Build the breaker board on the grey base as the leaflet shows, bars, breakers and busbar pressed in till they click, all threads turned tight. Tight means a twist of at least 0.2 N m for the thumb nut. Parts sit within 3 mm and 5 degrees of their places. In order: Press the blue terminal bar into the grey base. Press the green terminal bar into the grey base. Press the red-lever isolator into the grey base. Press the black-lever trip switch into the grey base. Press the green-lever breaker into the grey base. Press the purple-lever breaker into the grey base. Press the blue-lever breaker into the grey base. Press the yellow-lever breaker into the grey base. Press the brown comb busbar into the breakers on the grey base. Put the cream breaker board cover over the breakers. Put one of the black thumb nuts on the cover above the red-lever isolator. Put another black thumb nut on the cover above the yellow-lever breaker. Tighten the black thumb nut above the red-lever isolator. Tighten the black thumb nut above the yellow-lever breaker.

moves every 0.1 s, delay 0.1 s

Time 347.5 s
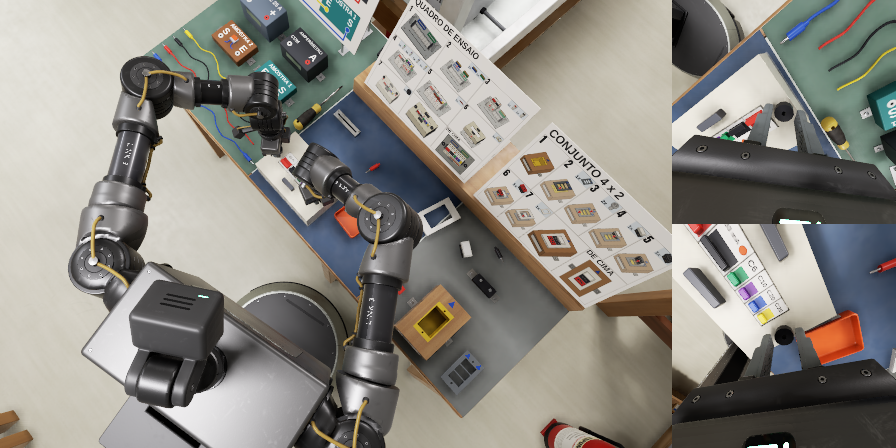C578 R489808334500600500588500548031e523707293 L457808371500600500500500600031e401715367

R500500500500449500500 L500500500500443500500e501499500
R500500500500449500500e500500499 L500500500500443500500
R500501499500451500500 L500500500500446500500
R500504499500461500500e502505498 L500504499500458500500
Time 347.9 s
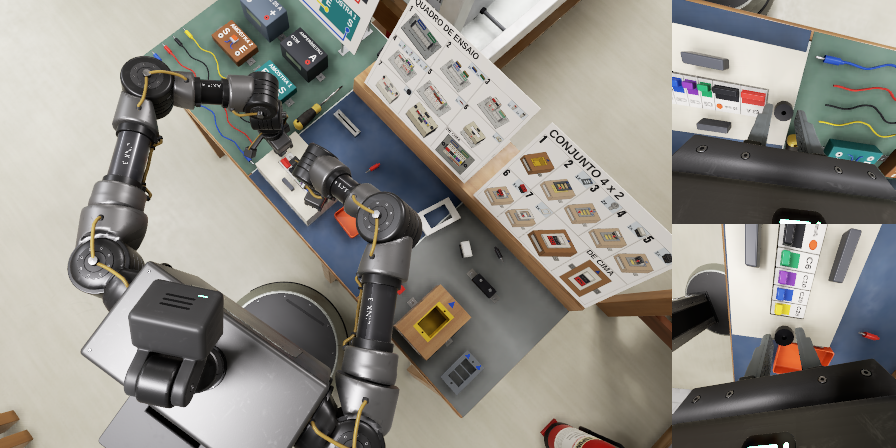C578 R489808334500600500537500593031e522707293 L457808371500600500431500572031e402715367

R500507500500472500500e501508499 L500506500500471500500e500507499
R500506500500486500500e502509499 L500506499500486500500e501504499
hold
R501500499500499500500 L500501499500499500500
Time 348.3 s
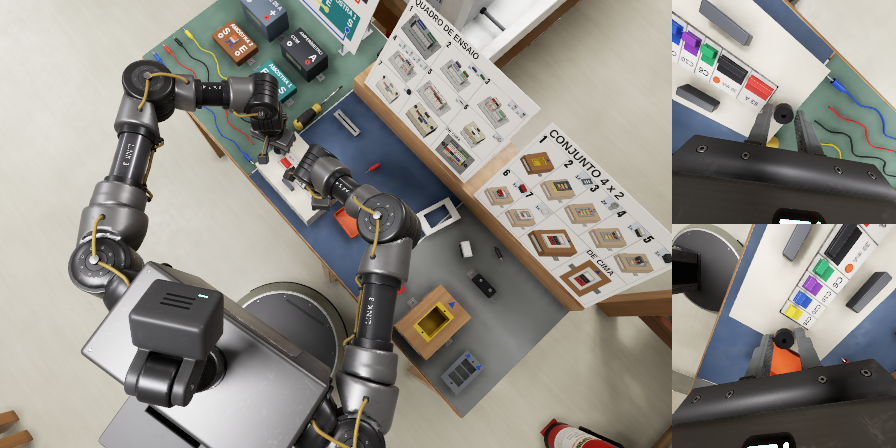C578 R489810334500600500504500600031e523709293 L457810371500600500410500543031e401718367

R500499499500500500482 L500499500500500500482
hold
hold
hold
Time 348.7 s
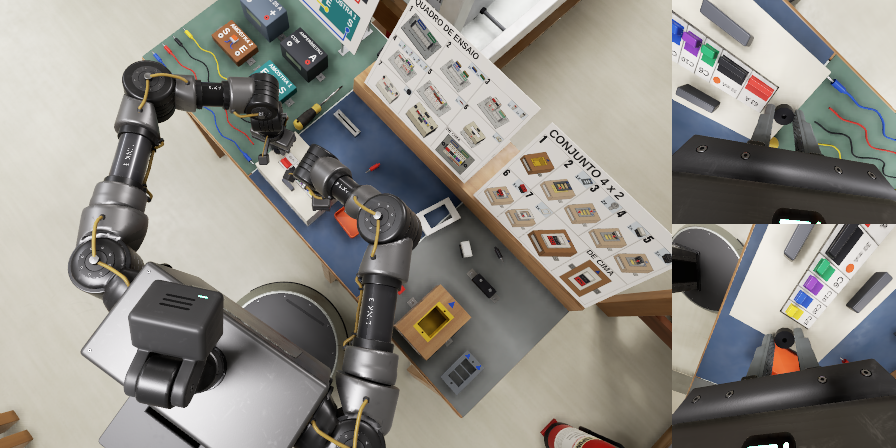C578 R489810334500600500504500600026e523709293 L457810371500600500410500543026e401718367

R500500499500502500500 L500500500500503500500
R500500499500514500500 L500500500500517500500
R500500499500527500500 L500500500500533500500
R500500499500538501500 L500500500500547500500e502491501
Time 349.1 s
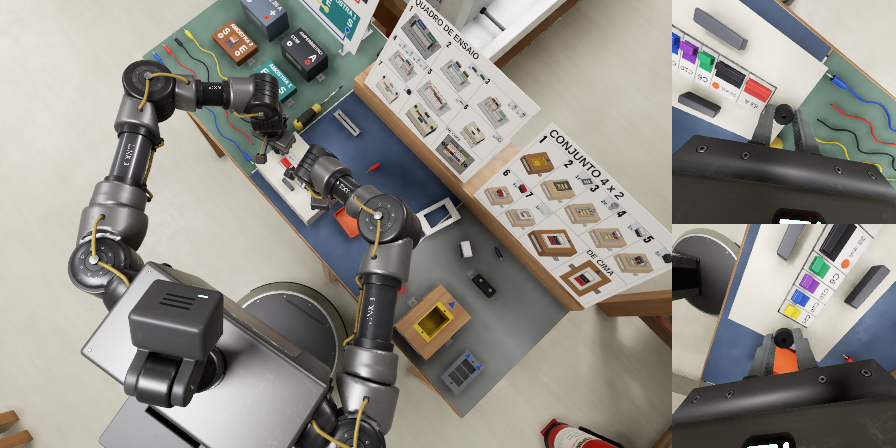C578 R489810334500600500521500598026e523710293 L457810371500600500421500561026e402717367

R500500499500544501500 L500500500500555500500
R500500499500547500500 L500500500500559500500
R500500499499548500500 L500500500500560500500e504489501
R500500499499548500500 L500500500500559500500
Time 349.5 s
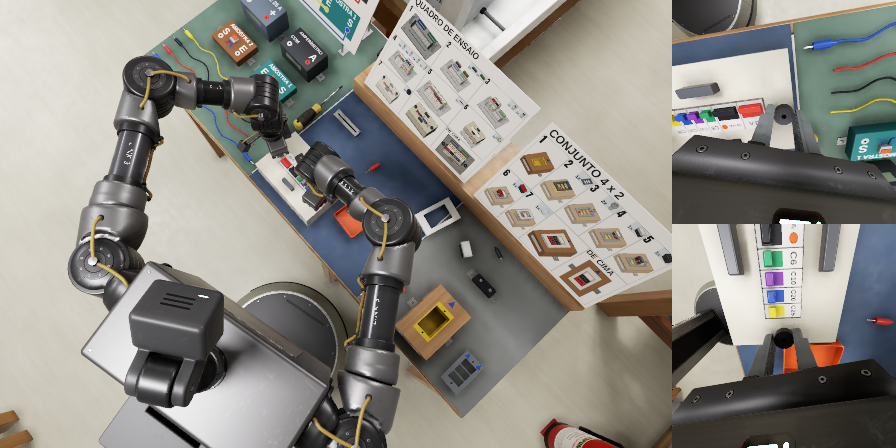C578 R489810334500600501567500574026e525714292 L457810371500600500476500597026e402714367

R500500499500547501500 L500500500500559500500
R500500499500546501500 L500500500500558500500e506490501
R500500499499547501500e501507499 L500500500500559500500
R500500499499547501500 L500500500500559500500
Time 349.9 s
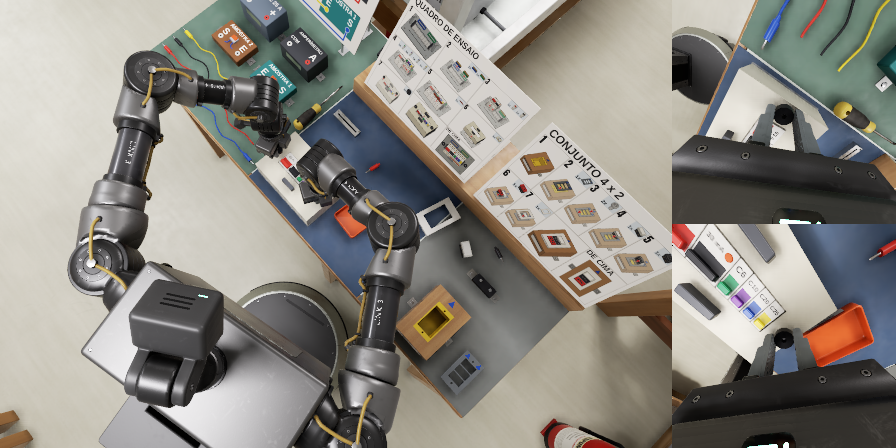C578 R489810334500600501598500519026e526719291 L457810371500600500553500585026e404710368

R500501499499547501500e500499500 L500500500500559500500
R500500499500547501500 L500500500500559500500
R500500499500547500500e500499500 L500500499500559500500
R500500499500547500500e500500500 L500500499500559500500
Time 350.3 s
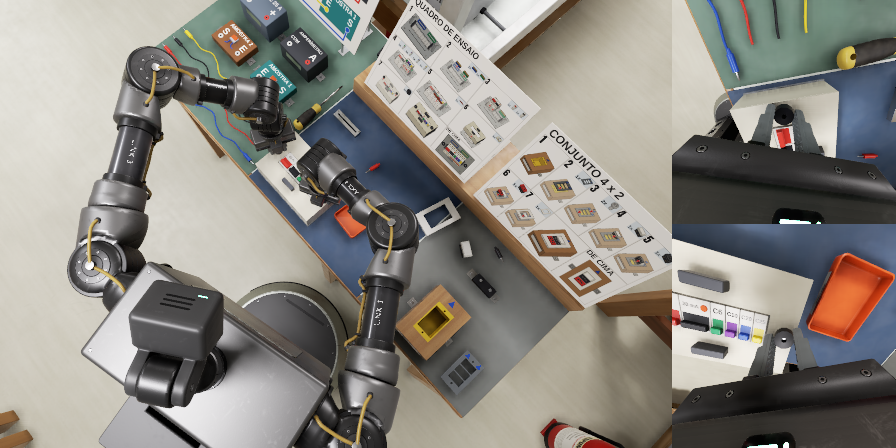C578 R489810334500600500590500456026e526720291 L457810371500600500598500520026e406706368

R500501499500547501500e500498501 L500500499500558500500e502495501
R500501499500547501500 L500500499500559500500
R500501499500547501500e501501500 L500500500500559500500e499501501
R500501499500547501500 L500500500500559500500
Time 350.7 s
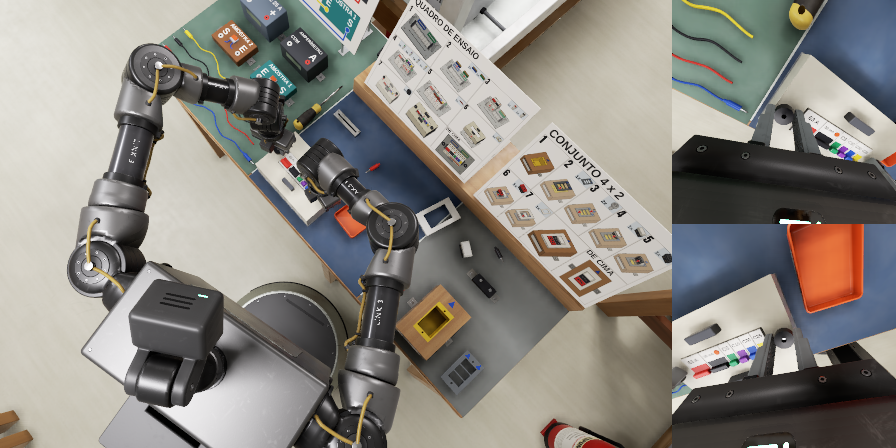C578 R489810334500600500539500408026e526720291 L457810371500600500577500436026e408703367

R500501499500547500500e500499500 L500500500500559500500e499502500
R500500499500547500500e500500500 L500500500500559500500
R500500499500547500500e499497501 L500500500500559500500e499503500
R500500499500548501500e501500501 L500500500500559500500
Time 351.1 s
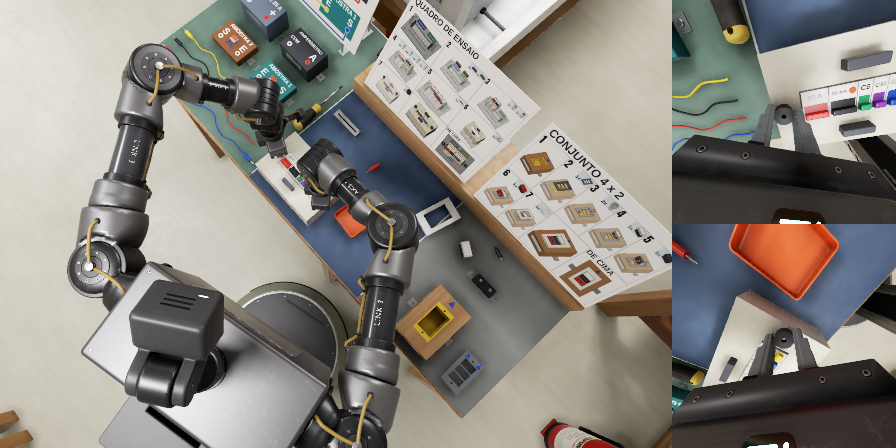C578 R489810334500600500477500403026e526720291 L457810371500600500508500400026e408703367

R500500499500548501500e501499501 L500500500500560500500e497502501
R500500499499548501500 L500500500500560500500
R500500499499546500500e498499500 L500500500500558500500e501498500
R500500499499541500500 L500500500500550500500e500501501
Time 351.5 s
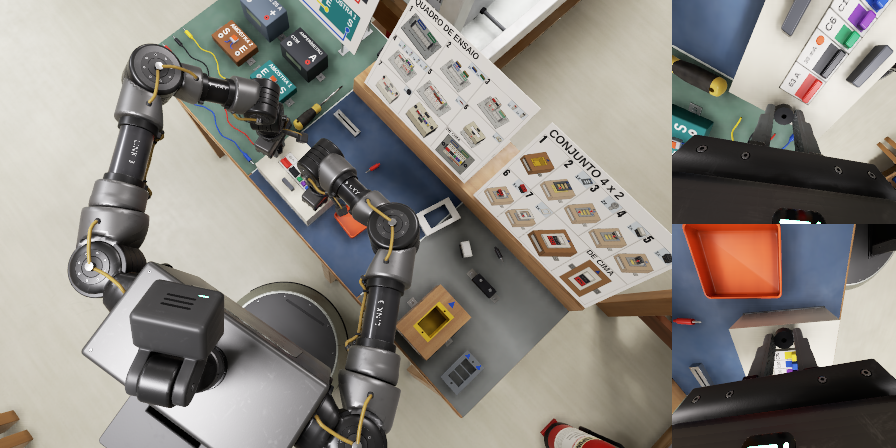C578 R489810334499600500424500436026e526720291 L457810371500600500434500425026e408703367

R500500499500531500500 L500500500500539500500
R499500500500519500500 L500500500500523500500
L500500499500510500500
hold
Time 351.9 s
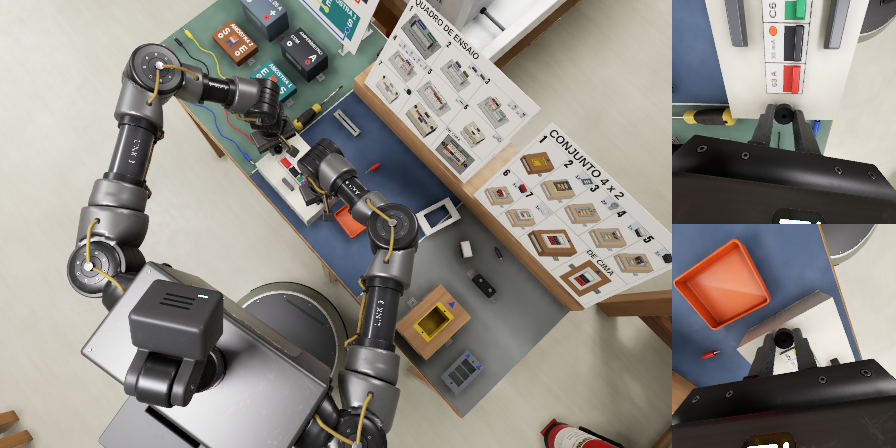C578 R489810334500600500408500460025e526721291 L457810371500600500412500453025e408703367

hold
R500500500500501501510 L500500499500500500510
R500500500500500501506 L500500499500500500506
hold
R500500500500500500500
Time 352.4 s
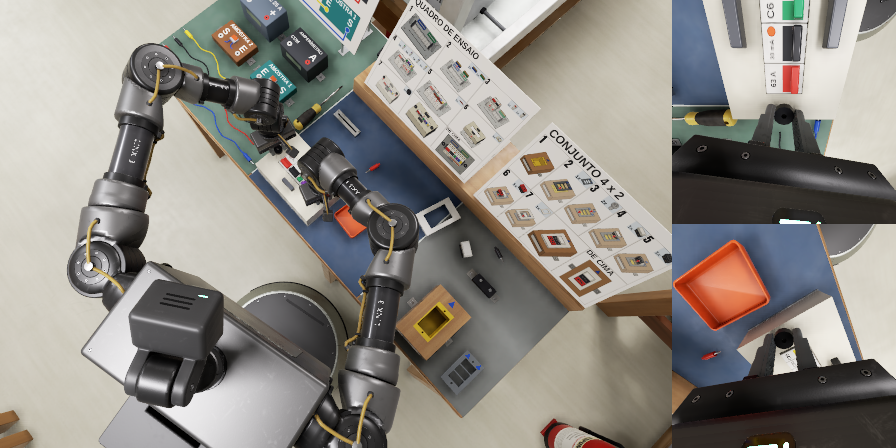C578 R489810334500600500408500460025e526721291 L457810371500600500412500453025e408703367

L500499500500499500500
R500496499e501493501 L500495501500492500500
R500492499500499500500e501489502 L500492501500483500500
R500493500e501488501 L500493500500467500500
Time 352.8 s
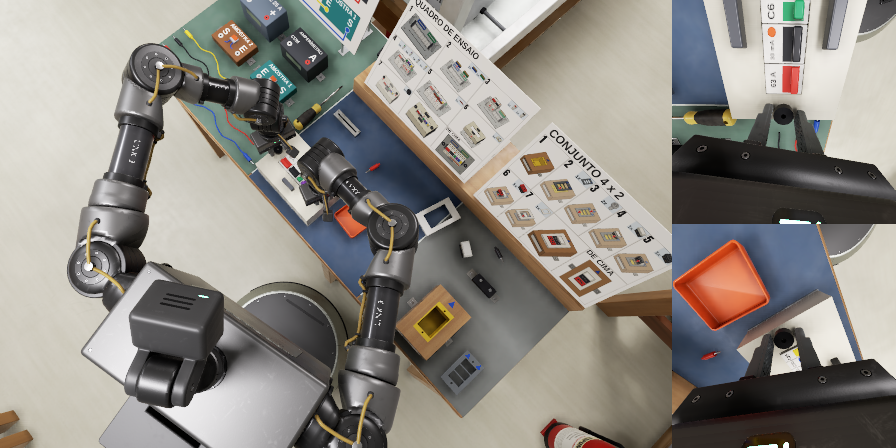C578 R489809334500600500408500460031e526719291 L457809371500600500415500447031e408702367

Re499492501 L500497499500453500500
L500500499500446500500
R500500500500499500500 L500501500500447500500
R500504500 L500505500500458500500
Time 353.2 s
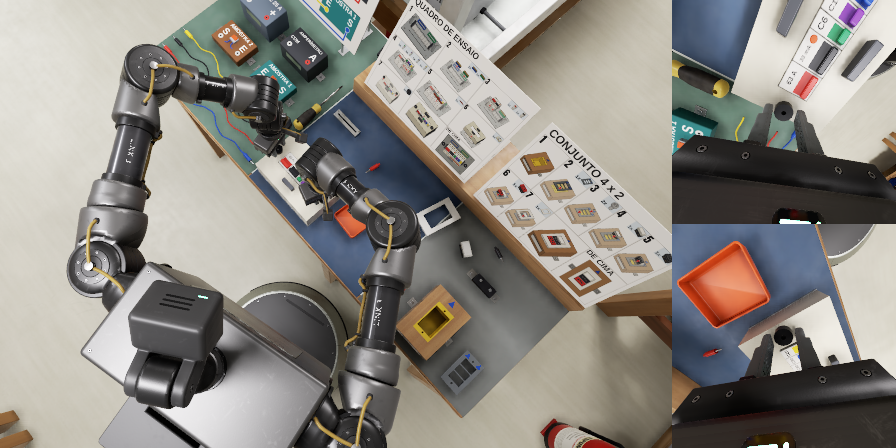C578 R489808334500600500409500459031e526717292 L457808371500600500454500411031e406704368

R500507499500499500500 L501507500500471500500
R500506499500499500500 L500506500500486500500
hold
hold
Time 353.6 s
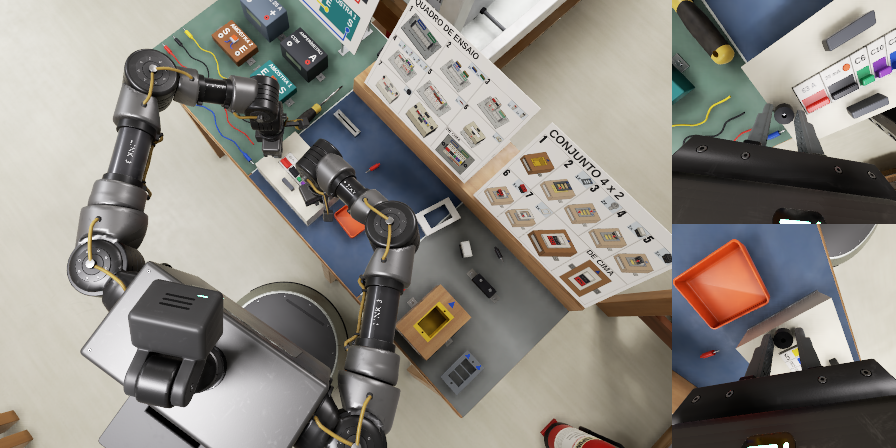C578 R489810334500600500409500458031e525718292 L457810371500600500497500400031e405709368

R500500500500500500483 L500500499500500500483
hold
hold
hold
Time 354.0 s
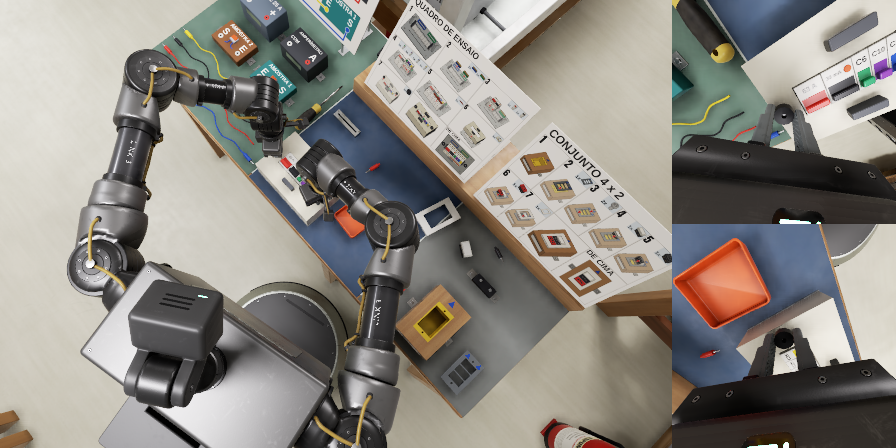C578 R489810334500600500409500458025e525718292 L457810371500600500497500400026e405709368

L500500500500502500500
L500500500500514500500
L500500500500528500500
L500500500500533500500
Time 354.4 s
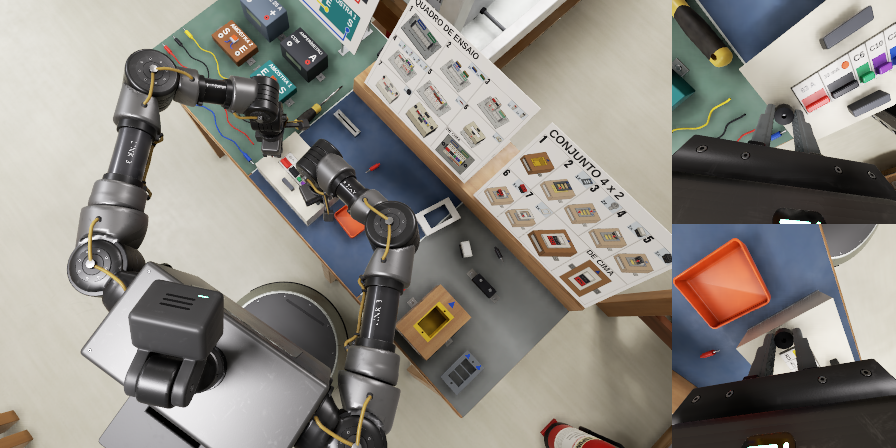C578 R489810334500600500409500458025e525718292 L457810371500600500486500401026e405708368

L500500500500531500500
L500500500500520500500
hold
hold
